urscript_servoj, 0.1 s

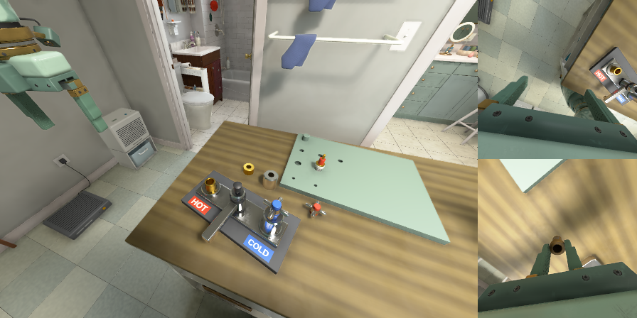R joints 134 101 -110 89 -140 128 -106, 337 -632 103, 1 3 -100, 76 -65 -1, 28. L joints 150 65 -115 103 164 -134 86, 436 368 272, 0 0 -100, 0 -100 0, 110. Torso joints 262. Base. Camera 181 7 442, 73 6 -69, 8 -100 0
servoj([2.3401, 1.7687, -1.9235, 1.5608, -2.4488, 2.2314, -1.8547]) # right
rq_move(190) # right
servoj([2.6185, 1.1261, -2.0015, 1.7910, 2.8559, -2.3340, 1.5087]) # left
rq_move(0) # left
set_torso([0.262])
set_base([0.000, 0.000, 0.0000])

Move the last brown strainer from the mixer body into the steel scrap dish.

servoj([2.3859, 1.7403, -1.9865, 1.3424, -2.4531, 2.1602, -1.9602]) # right
rq_move(255) # right
servoj([2.6216, 1.1250, -2.0024, 1.7894, 2.8591, -2.3369, 1.5103]) # left
set_torso([0.261])
set_base([0.000, 0.000, -0.0002])
